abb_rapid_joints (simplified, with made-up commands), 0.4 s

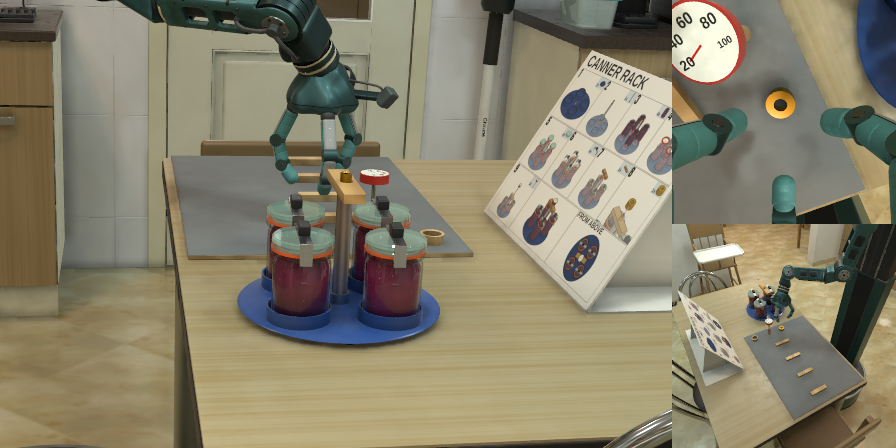R joints 46 3 87 38 -76 108, 363 -200 107, 0 0 -100, -93 -37 0, 58, tips 0 -38 153, 32 19 153, -32 19 153. Torso joints 825. Base. Camera -172 -1592 509, 36 88 -30, 93 -36 5
MoveAbsJ [46.1,3.0,87.4,37.8,-76.2,107.6], v10, fine, tool0;
g_MoveTo 58.1;
Set_thumb [0.0,-37.6,152.8];
Set_index [32.4,18.7,152.9];
Set_middle [-32.1,18.6,152.7];
Set_torso [825.1];
Set_base [0.0,0.0,0.0];

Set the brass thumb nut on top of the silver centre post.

MoveAbsJ [45.9,3.9,77.3,39.7,-69.3,100.8], v150, fine, tool0;
g_MoveTo 58.7;
Set_thumb [0.0,-38.3,153.5];
Set_index [32.4,19.3,153.0];
Set_middle [-32.5,18.6,152.8];
Set_base [0.1,0.0,0.0];
